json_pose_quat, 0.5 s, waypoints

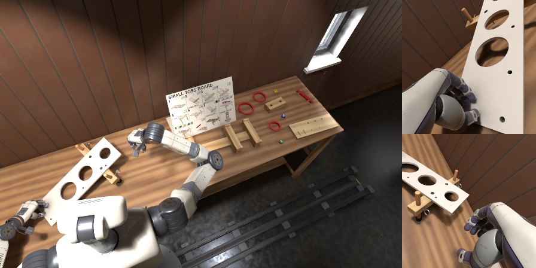R 450 -194 300, 0 -1 -100, 82 57 -1, 34, tips 15 22 124, 21 71 125, 4 71 126, -12 72 121, -28 74 110. L 445 329 35, 16 -25 -95, -86 45 -26, 14, tips 15 -32 124, 21 -62 125, 4 -61 125, -12 -62 121, -27 -64 109. Base. Camera -193 -158 1362, 48 -27 -84, -41 -91 6
{"right": {"position": [0.450, -0.194, 0.300], "rotation": [0.003, 0.462, 0.887, -0.005], "gripper": 0.034, "thumb": [0.015, 0.022, 0.124], "index": [0.021, 0.071, 0.125], "middle": [0.004, 0.071, 0.126], "ring": [-0.012, 0.072, 0.121], "little": [-0.028, 0.074, 0.110]}, "left": {"position": [0.445, 0.329, 0.035], "rotation": [0.003, -0.504, 0.850, -0.151], "gripper": 0.014, "thumb": [0.015, -0.032, 0.124], "index": [0.021, -0.062, 0.125], "middle": [0.004, -0.061, 0.125], "ring": [-0.012, -0.062, 0.121], "little": [-0.027, -0.064, 0.109]}, "base": [0.000, 0.000, 0.000]}

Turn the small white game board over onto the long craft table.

{"right": {"ring": [-0.012, 0.071, 0.121]}, "left": {"position": [0.446, 0.329, 0.033]}}
